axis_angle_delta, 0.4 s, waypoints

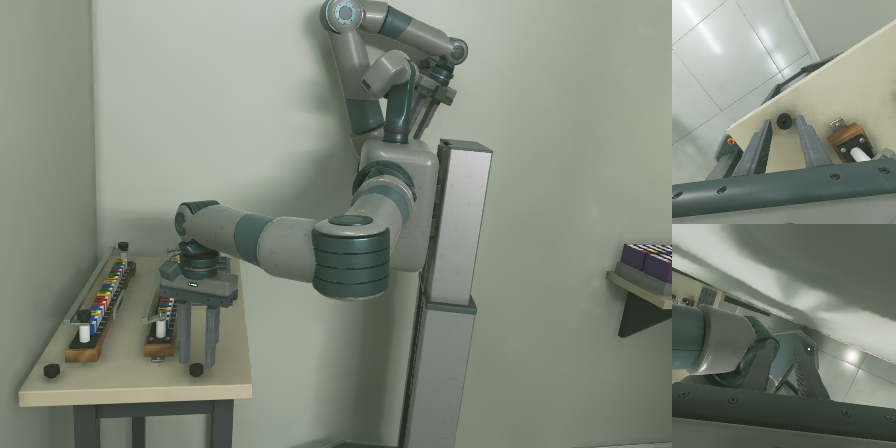R -7 -303 416, 33 -6 -94, -83 -50 -26, 30. L 386 462 36, 0 0 -100, 99 -14 0, 38. Base. Camera 106 1353 545, 5 -97 -25, -99 -8 9

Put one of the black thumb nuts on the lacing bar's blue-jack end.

right position: 0.0 0.0 0.0
left position: 0.0 0.1 -1.4; rotation: -0.21 -0.39 -0.90 0.1
base: 0.0 0.0 0.0
